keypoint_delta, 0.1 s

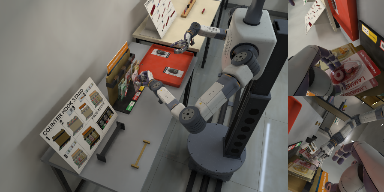R 193 965 1361, -94 17 -30, 31 0 -95, 50, tips 15 14 124, 24 79 125, 6 79 125, -10 40 66, -21 39 60. L -40 1032 1128, -86 34 39, -42 -2 -91, 37, tips 15 -21 124, 24 -73 126, 6 -73 125, -11 -43 56, -22 -42 51. Base. Camera 1182, 0 72 69, 100 0 0

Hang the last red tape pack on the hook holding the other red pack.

R500500500499500504501500496t500500500i500500500r500500500l500500500 L491516504498475516486475489t502477494i499512498m500511497r500500500l501501500 B500500500
